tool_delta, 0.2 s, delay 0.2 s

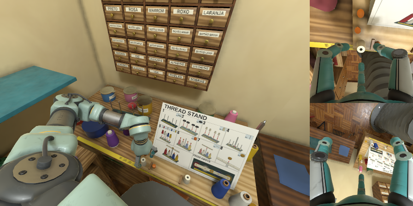R 455 132 -19, 0 100 0, -82 0 57, 142, tips 0 -82 147, 71 41 147, -71 41 147. L -60 617 313, 0 100 0, 98 0 18, 66, tips 0 41 147, 35 -20 147, -35 -21 147. Base. Camera 1536, 0 65 76, 100 0 0

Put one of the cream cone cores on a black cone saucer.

Rm500500500 L500498525499500499478t500487499i488507499m512507499 B500500500
